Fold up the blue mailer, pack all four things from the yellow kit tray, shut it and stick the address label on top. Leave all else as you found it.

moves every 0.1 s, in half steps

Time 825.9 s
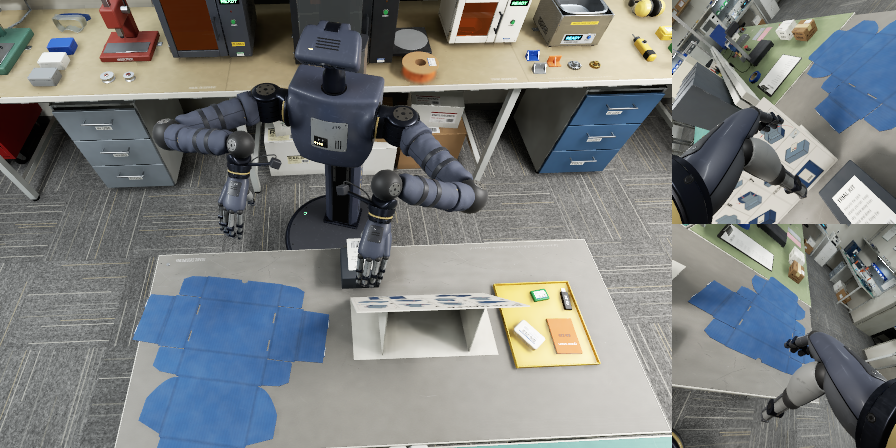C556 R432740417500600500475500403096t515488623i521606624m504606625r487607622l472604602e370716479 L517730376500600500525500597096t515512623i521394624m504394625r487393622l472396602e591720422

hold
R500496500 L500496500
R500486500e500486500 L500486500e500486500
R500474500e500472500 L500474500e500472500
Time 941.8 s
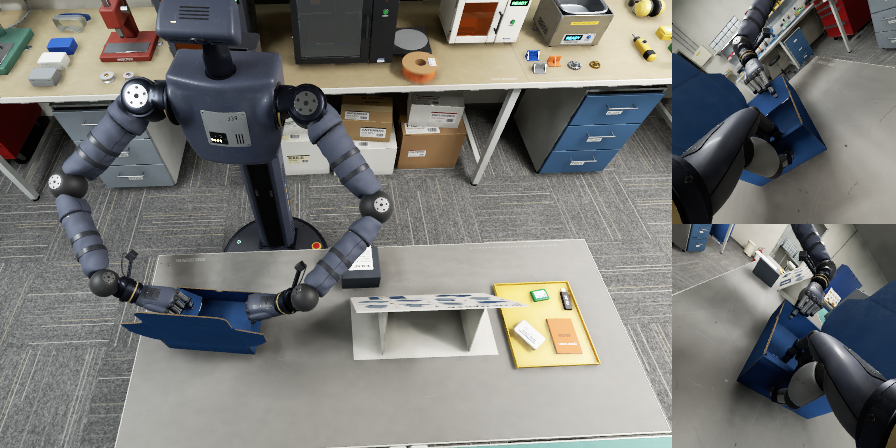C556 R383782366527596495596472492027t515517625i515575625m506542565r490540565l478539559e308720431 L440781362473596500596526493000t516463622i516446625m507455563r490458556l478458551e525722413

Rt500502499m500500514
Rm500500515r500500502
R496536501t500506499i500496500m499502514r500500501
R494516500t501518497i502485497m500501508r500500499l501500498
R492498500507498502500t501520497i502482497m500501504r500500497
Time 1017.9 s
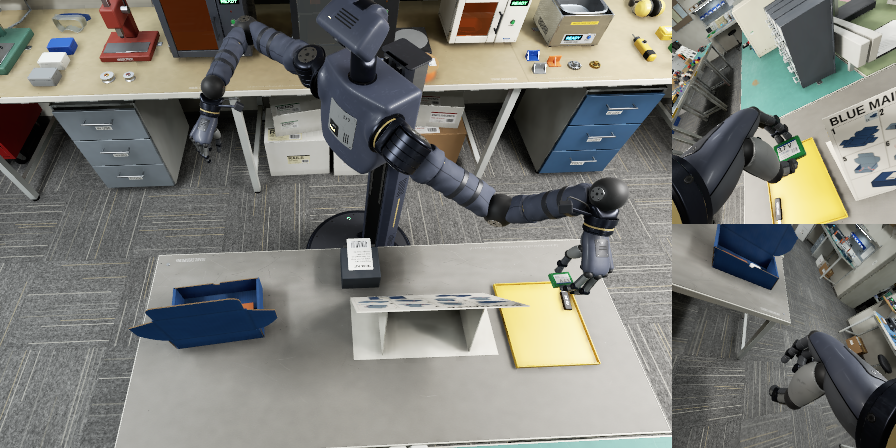C556 R395749489500600500459500409025t515519624i515575626m506544574r490540566l479539560e420698590 L631716357480598498490500599030t515477624i524432625m507432625r490457556l478458551e615732420

L361484477499508501500e514490536
L355496483499508501500e514488533
L354500484500510503500e508490506
L354500484500510503500e508480490
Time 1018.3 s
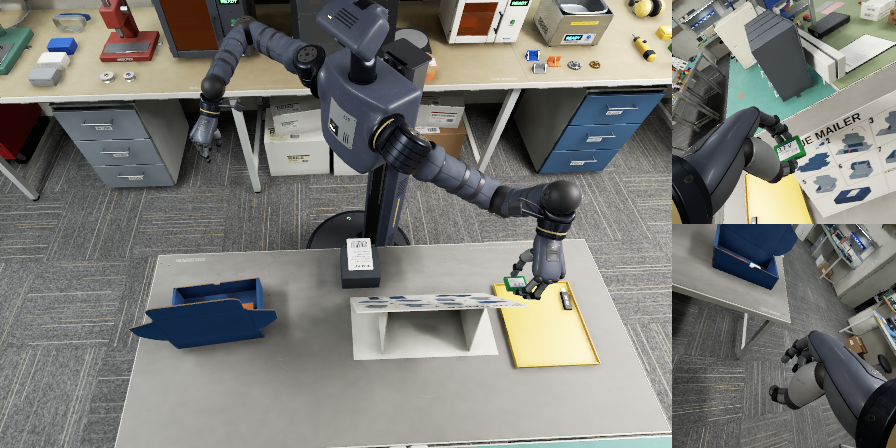C556 R395749489500600500459500409025t515519624i515575626m506544574r490540566l479539560e420698590 L601713353480598499496500600030t515477624i524432625m507432625r490457556l478458551e618730424

L352500483500510503500
L354498484499508501500e507460466
L355498483499508501500e505452452
L355498483499510501500e494452430
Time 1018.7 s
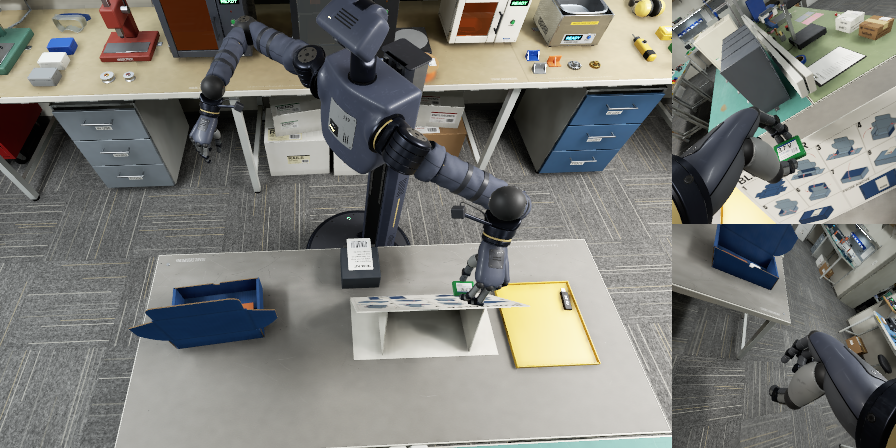C556 R395749489500600500459500409025t515519624i515575626m506544574r490540566l479539560e420698590 L570713350480598501502500600030t515477624i524432625m507432625r490457556l478458551e619721417

L354498481499510501500e480454413
L352498483499510501500e469448404
L353500487500508503500e460444402
L353506495500508503500e446442401
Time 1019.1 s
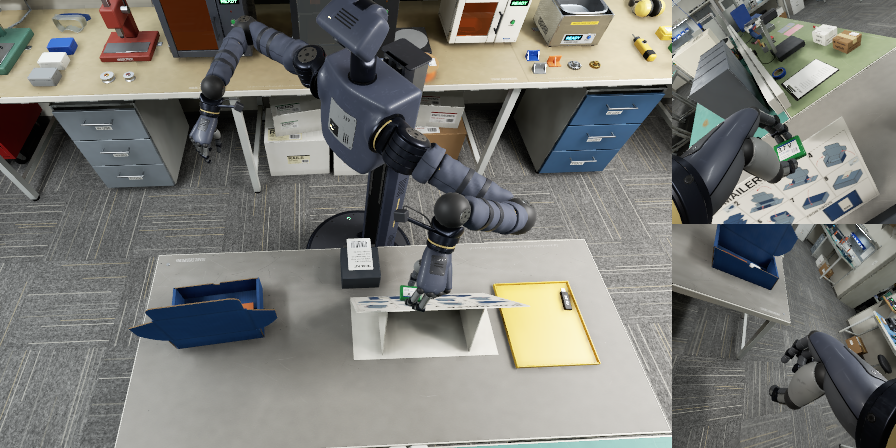C556 R395749489500600500459500409025t515519624i515575626m506544574r490540566l479539560e420698590 L538713347480598502509500600030t515477624i524432625m507432625r490457556l478458551e613710397

L354512505499508501500
L357518518499508501500
L361526531500506500500
L365534541500506500500
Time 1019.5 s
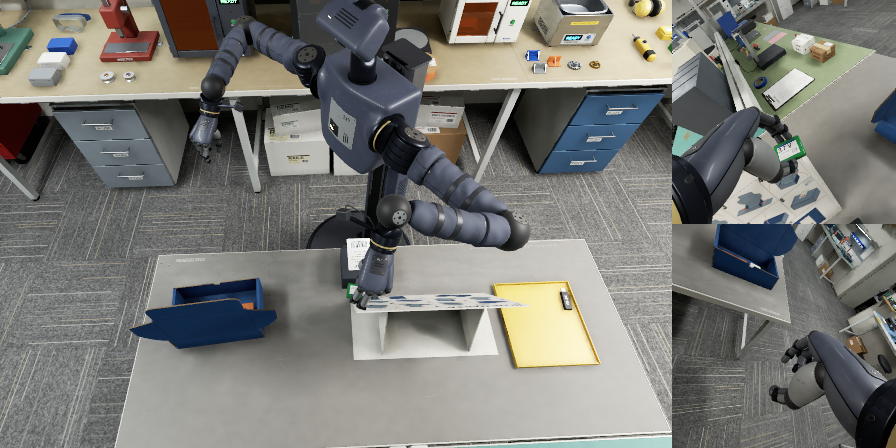C556 R395749489500600500459500409025t515519624i515575626m506544574r490540566l479539560e420698590 L511717350480598503514499599030t515477624i524432625m507432625r490457556l478458551e597697377

L369538549499506501500
L370540553499504501500
L371540554499504501500e365458444
L371542552500504503500
